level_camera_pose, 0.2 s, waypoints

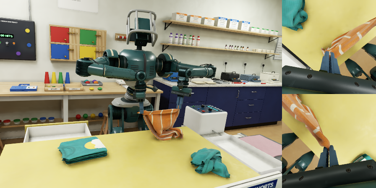R 35 373 1123, 13 99 -1, -7 0 -100, 4. L 260 346 1184, -7 99 -12, -84 1 54, 3. Base. Camera 1368, 2 23 97, 100 -8 0
R509593531513599499493500400004 L565587546493599488416501554003 B500500500

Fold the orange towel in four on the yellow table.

R507583530517599498491500400001 L565579547491598484416501554000
